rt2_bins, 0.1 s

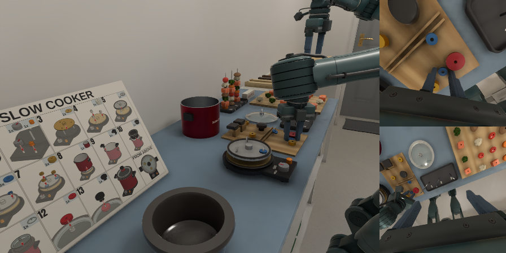R 415 -73 286, 0 0 -100, 0 -100 0, 110. L 367 157 21, 0 2 -100, -70 -71 -1, 29. Base. Camera 73 949 399, 66 -64 -38, -71 -70 -4

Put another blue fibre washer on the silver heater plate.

0 128 128 128 128 128 128 0 128 128 128 128 128 128 254 128 128 128
